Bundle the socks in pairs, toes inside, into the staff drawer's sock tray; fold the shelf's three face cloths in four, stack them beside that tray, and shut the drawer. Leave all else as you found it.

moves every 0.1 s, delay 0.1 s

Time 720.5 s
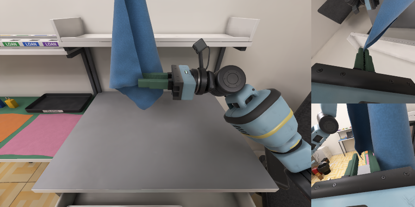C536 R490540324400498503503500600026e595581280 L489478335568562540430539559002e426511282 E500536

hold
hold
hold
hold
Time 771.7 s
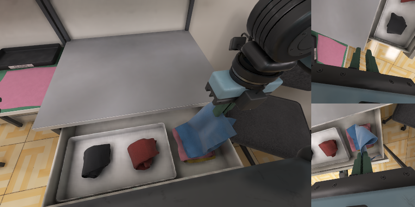C555 R542576290500600501598499518003e618532289 L416560286504593536524534409015e361534216 E490555

hold
hold
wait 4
R498498500
R497496500500501500500
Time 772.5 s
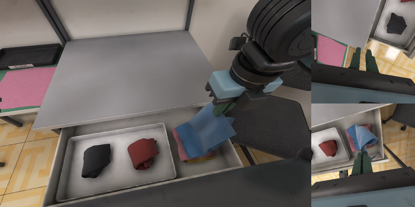C555 R542576290500600501598499518003e618532289 L416560286504593536524534409015e361534216 E490555

R495494499
R494492499500502500500
R492491499
R491491499499502500500
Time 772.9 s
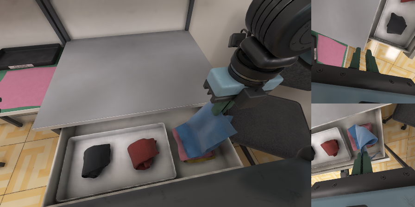C555 R540573289500600501599499516003e616530290 L416560286504593536524534409015e361534216 E490555

R491491498499502500500
R491491498500502500500
R491491498500502500500
R491491499500502499500
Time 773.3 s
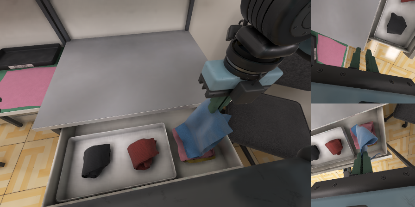C555 R536569289501600500599499513003e612527292 L416560286504593536524534409015e361534216 E490555

R491491499500502499500
R490491498500502500500
R490492498500503500500e489489503
R490492499500503499500
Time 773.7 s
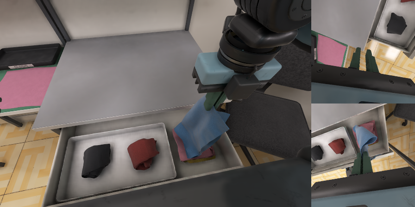C555 R532565288501600500599498510003e607524295 L416560286504593536524534409015e361534216 E490555

R490491499500503499500
R490491499501503499500
R490492498501503498500
R490492498500503498500
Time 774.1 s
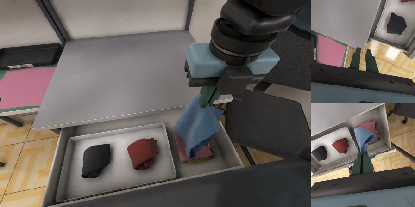C555 R528561287503600501600497506003e602520296 L416559286504593536524534409015e361534216 E490555

R490493499500503499500
R490493499500503499500
R490495498500504499500
R489496498501504498500
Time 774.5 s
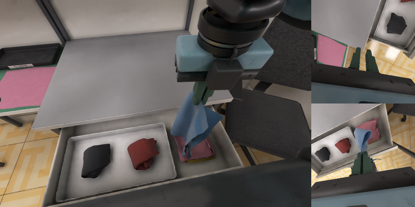C555 R523558287505600501600495501003e596516298 L416559286504593536523534409015e361534216 E490555

R489496498501504499500
R490497498501504499500
R492498499500504499500
R494499499500503499500
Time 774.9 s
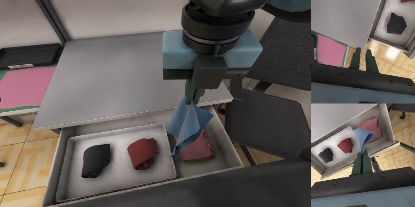C555 R519557286508600502600493495003e590514299 L416559286504593536524534409015e361534216 E490555

hold
R499500500
hold
hold
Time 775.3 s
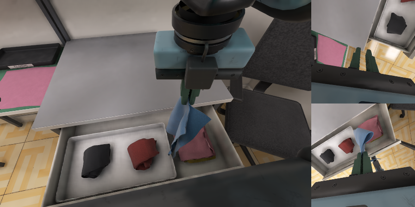C555 R517556285509600501599492492003e588513299 L416559286504593536523534409015e361534216 E490555

hold
hold
hold
hold
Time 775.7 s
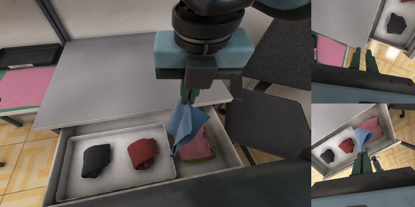C555 R517556285508600501599492492003e588513299 L416559286504593536524534409015e361534216 E490555

hold
hold
hold
hold
hold
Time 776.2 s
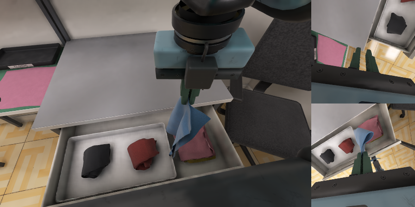C555 R517556285508600501599492492003e588513299 L416559286504593536524534409015e361534216 E490555

hold
hold
R501501500
R503503501500500501500
R505506501
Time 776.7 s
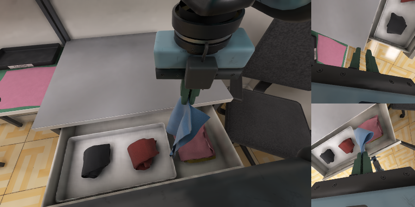C555 R517557285508600501599492492003e588513299 L416559286504593536524534409015e361534216 E490555

R506507501500499501500
R507508501500498501500
R508508501499498502500
R508508501
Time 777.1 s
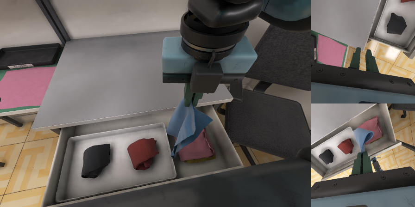C555 R520559286507600501600494494003e592515299 L416559286504593536524534409015e361534216 E490555

R509508501500498501500
R509508501500497501500
R509507501500498502500
R509507502499498502500
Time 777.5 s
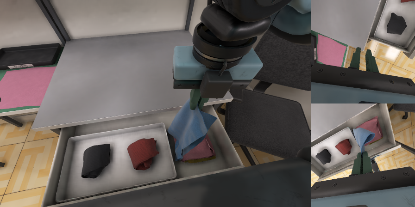C555 R524563286504600501600496497003e597519298 L416559286504593536524534409015e361534216 E490555

R510507502499497501500
R509507501500497501500
R509508501500497501500
R509508501500497501500
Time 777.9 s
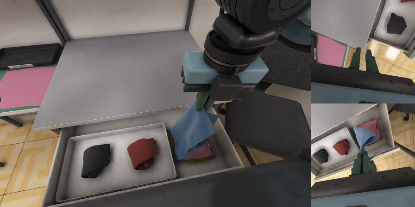C555 R527566287502600500600498501003e602522297 L416559286504593536524534409015e361534216 E490555

R508508501
R508509501500498500500
R508509502500497500500
R508509502500497501500
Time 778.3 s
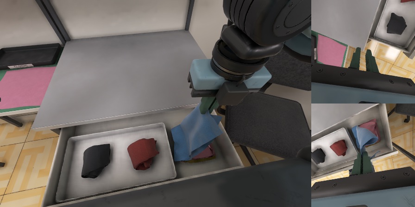C555 R531570288501600500600499505003e607526295 L416559286504593536524534409015e361534216 E490555

R507509501500497501500
R507509501500498500500
R506508501500498500500
R505506501
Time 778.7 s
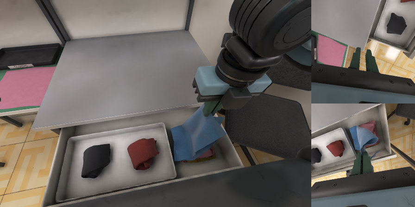C555 R534574288500600500600500509003e611529293 L416559286504593536524534409015e361534216 E490555

R504505501500499500500
R502503500500499500500
R500501500
hold
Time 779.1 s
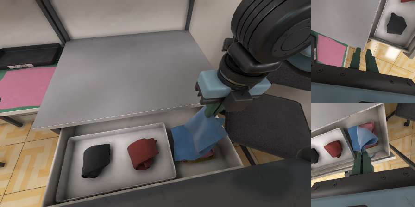C555 R536576289500600500599500511003e613530292 L416559286504593536524534409015e361534216 E490555

hold
hold
hold
hold
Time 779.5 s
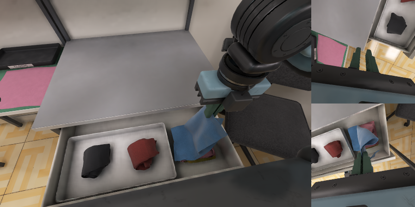C555 R536576289500600500599500511003e613530292 L416559286504593536524534409015e361534216 E490555

hold
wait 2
R502500500500499500500e503497498
R504500501
R507499502500498501500
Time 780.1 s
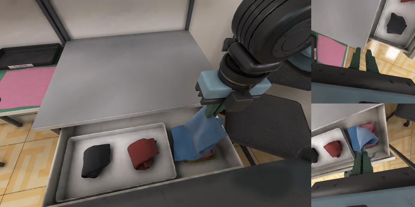C555 R536576289500600500599500512003e613530292 L416559286504593536524534409015e361534216 E490555

R509500502499497501500
R510500502499497501500
R511500503500497501500
R511500503500497501500
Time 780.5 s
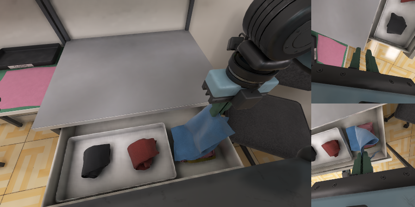C555 R540576290498600499599502515003e617531289 L416559286504593536524534409015e361534216 E490555

R511500502500497501500
R511500502500497501500
R510500502500497501500
R507500502
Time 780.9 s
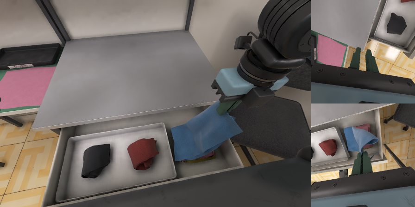C555 R545576291497600499598503520003e622532285 L416559286504593536524534409015e361534216 E490555

R505500502500499500500
R503500501500499500500
hold
hold
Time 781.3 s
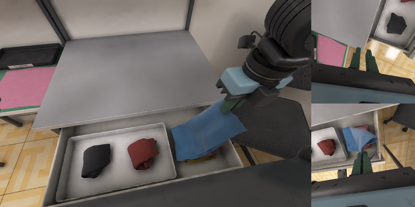C555 R547576291496600499598504521003e625533283 L416559286504593536524534409015e361534216 E490555

hold
hold
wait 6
R503500501
R505500501500500499500
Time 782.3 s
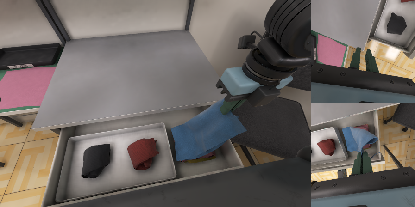C555 R547576291496600499598504521003e625533283 L416559286504593536524534409015e361534216 E490555

R507502501501500498500
R508503502501500497500
R507506501500500497500
R505509500500500497500
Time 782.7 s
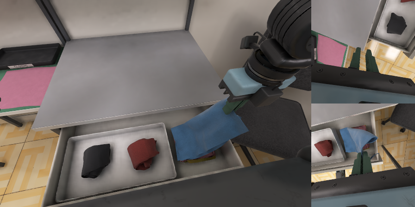C555 R549576292499600500598501521003e626533282 L416559286504593536523534409015e361534216 E490555

R504512500501500497500
R504513500501501497500
R504514500501501497500
R504514500500501497500
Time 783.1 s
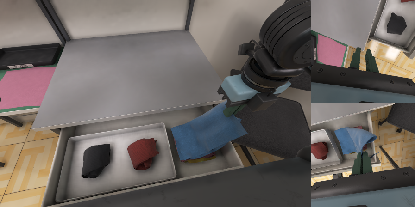C555 R551581292503600501598497521003e626535282 L416559286504593536524534409015e361534216 E490555

R504514500500500497500
R504513501501500497500e498501501
R504512500501500496500
R504511500501501496500
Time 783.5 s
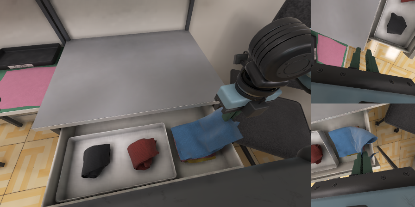C555 R553587292508600501598492520003e626537282 L416559286504593536524534409015e361534216 E490555

R505512500501501496500
R505512501501500496500
R505512501501500496500
R504512501501500496500
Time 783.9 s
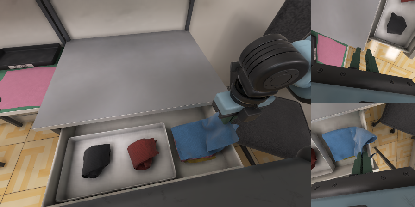C555 R555592292514599503597486519003e625539283 L416559286504593536523534409015e361534216 E490555

R504511500501500496500
R504510500501501497500
R503508500500501498500
R502506501500500498500
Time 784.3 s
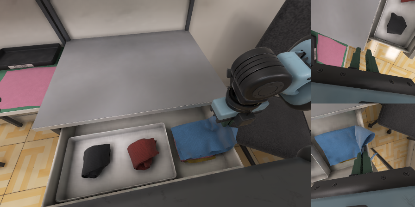C555 R557597293519598504596481518003e624541284 L416559286504593536524534409015e361534216 E490555

R501503501
hold
hold
hold
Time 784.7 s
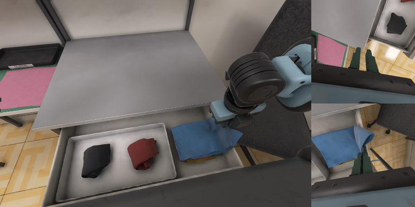C555 R557599293521598504596479518003e623542285 L416559286504593536524534409015e361534216 E490555

hold
hold
hold
hold
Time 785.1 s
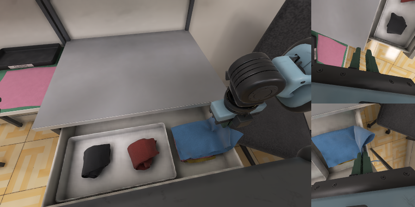C555 R557599293520598504596479518003e623542285 L416559286504593536524534409015e361534216 E490555

R498500499500500499500
R495500499500501497500
R491501499501500496500
R489501499501500495500
R488502498501500494500e477497518
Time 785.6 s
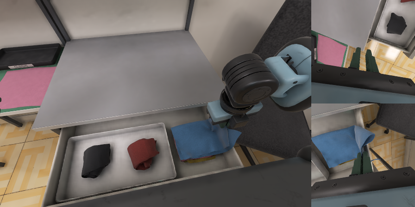C555 R555599292524597504595476518003e620542288 L416559286504593536524534409015e361534216 E490555

R487503498501500494500e475493518
R486503498501500494500e473488518
R486503498501500495500e473487516
R487504498501500496500e474486513
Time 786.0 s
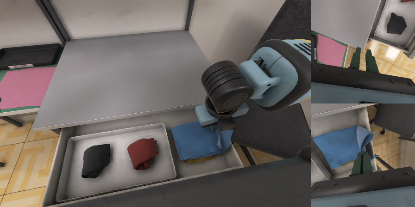C555 R550600291532594506593467517003e609539295 L416559286504593536524534409015e361534216 E490555

R487505498501500496500e473484512
R487506498500500496500e473487511
R487507498500500495500e472494510
R488507498501500495500
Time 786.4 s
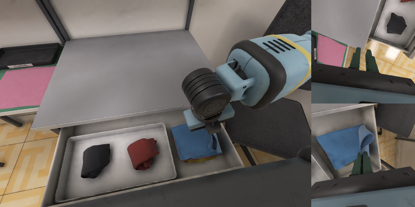C555 R544601290538592507591461517003e597532301 L416558285504593536524534409015e361534216 E490555

R488508498501500496500
R488509498501500496500e477499508
R488507498501500497500e475493506
R488507498501500497500e477495505
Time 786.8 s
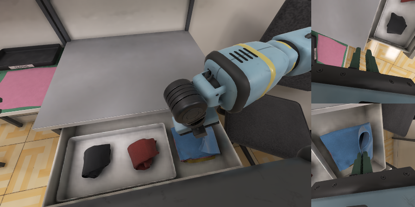C555 R539606290545589508588455516003e586533304 L416559286504593536524534409015e360534216 E490555

R488508498500500497500e479502504
R489510498500500497500e478506503
R489509499501500497500
R489510498501500497500
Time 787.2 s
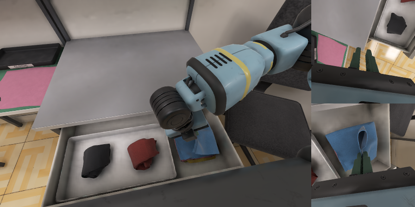C555 R534609289549587509585450515003e576534306 L416559286504593536524534409015e360534216 E490555

R489510498500500497500
R489509498500500497500
R489509498
R489509498501500499500
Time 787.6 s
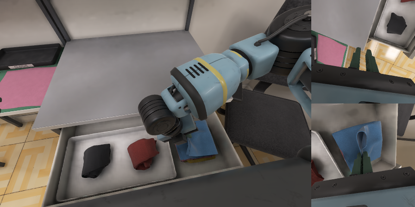C555 R529614288553584509583446515003e568537307 L416560286504593536524534409015e361534216 E490555

R491508498501500499500
R493506498500500499500
R495504499500500499500
R497502500
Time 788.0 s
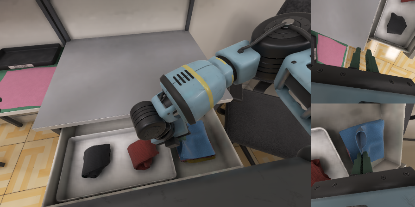C555 R526617287554583510582445515003e562540307 L416560286504593536524534409015e361534216 E490555

hold
hold
hold
hold
R500500500500500500513
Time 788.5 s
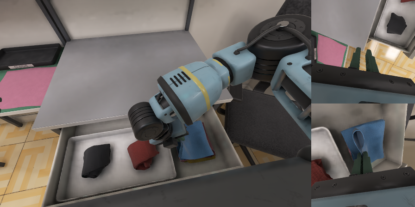C555 R525617287555583510582445515003e561541307 L416560286504593536523534409015e361534216 E490555

hold
hold
hold
hold
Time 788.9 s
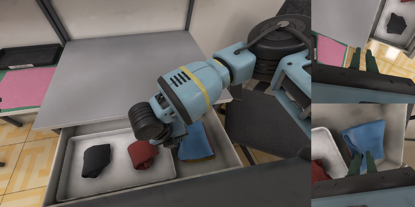C555 R525617287555583510582445515016e561541307 L416560286504593536524534409015e361534216 E490555

hold
R497500499
R493500499500500499500
R490500498
R487500497
R485498498
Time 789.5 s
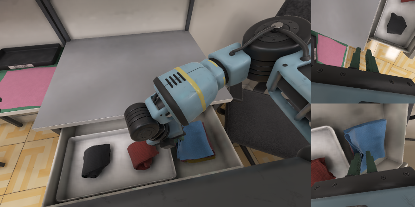C555 R522617287555583510581444515016e558541307 L416560286504593536524534409015e361534216 E490555

R484496498499500501500e484491498
R486494498499500502500e487484498
R490490498500500503500e495484499
R495487499500500505500e505486500
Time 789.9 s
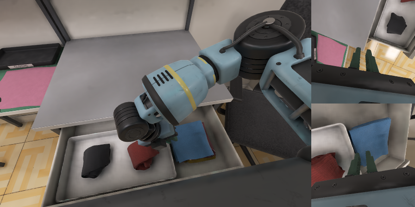C555 R516616285554583509582445515016e552538306 L416559286504593536524534409015e361534216 E490555

R498485499499500506500e512487501
R499484500498500506500
R499483500499500506500
R499483500499500506500
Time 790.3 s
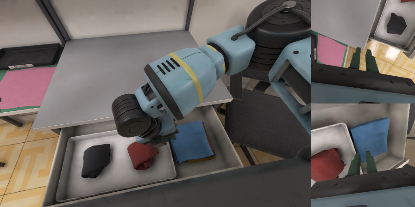C555 R514610285548588508586452516016e556533306 L416559286504593536524534409015e361534216 E490555

R500484500499500506500
R501486500499500505500
R503487500499500505500
R505487502499500505500
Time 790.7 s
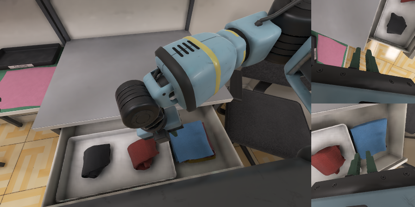C555 R514603285540591507590460516016e562529306 L416559286504593536523534409015e360534216 E490555

R507487502499500505500
R508487502499500506500
R510487503499500506500
R512488503499500505500
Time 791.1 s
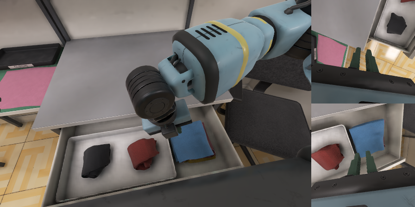C555 R517597286532595506593467517016e571526306 L416559286504593536524534409015e361534216 E490555

R513489503499500505500
R513489503499500505500
R514489503499500505500
R514490504499500505500
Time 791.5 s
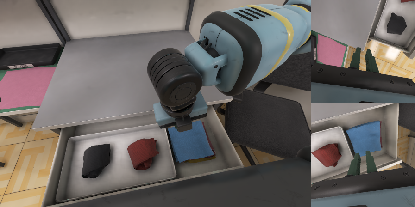C555 R522592287524597505595475517016e583524304 L416559286504593536524534409015e361534216 E490555

R514491504499500505500e529496491
R513492503499500505500
R513492503499500505500
R513492503499500505500
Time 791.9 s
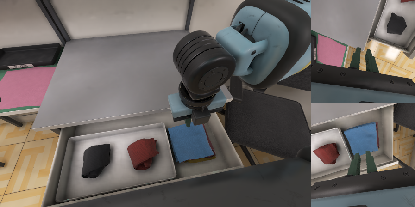C555 R528588289517599503597483518016e595523300 L416559286504593536524534409015e361534216 E490555

R513493503499500505500
R512494504499500504500
R512494504499500504500e523506489
R513494503499500504500e524507488
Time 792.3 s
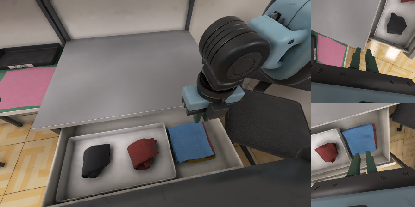C555 R534585290509600502598491518016e606524295 L416559286504593536524534409015e360534216 E490555

R514493503499500504500
R514493504499500504500
R514495503499500504500
R514495503500500504500
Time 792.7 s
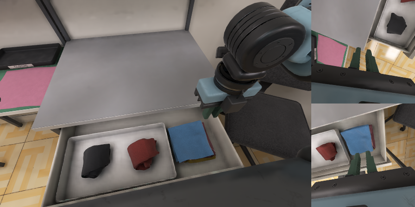C555 R539582292503600500598497518016e615526290 L416559286504593536524534409015e361534216 E490555

R514495504499500504500
R514495504499500505500
R515495504499500505500
R516496504499500504500
